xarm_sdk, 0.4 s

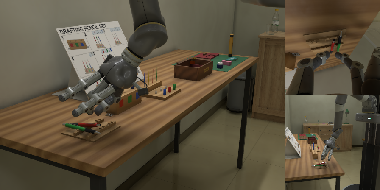R 545 -96 74, 56 -3 -83, 46 84 28, 14, tips 0 -20 176, 30 123 158, 0 17 178, -30 124 157. Base. Camera 361 893 417, 5 -96 -29, -100 -5 1
arm.set_servo_cartesian([544.8, -96.1, 74.2, 161.0, 29.0, 142.1])
arm.set_gripper_position(77)
arm.move_thumb(0.0, -19.7, 175.9)
arm.move_index(30.3, 123.5, 158.2)
arm.move_middle(0.0, 17.4, 177.9)
arm.move_ring(-30.3, 124.5, 157.3)
base.move(0.0, 0.0, 0.0)

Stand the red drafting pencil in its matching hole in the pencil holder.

arm.set_servo_cartesian([546.4, -94.9, 67.5, 161.1, 29.0, 142.2])
arm.move_thumb(0.0, -19.7, 175.8)
arm.move_index(30.3, 124.5, 157.4)
arm.move_ring(-30.3, 124.5, 157.4)
base.move(0.1, 0.0, 0.0)
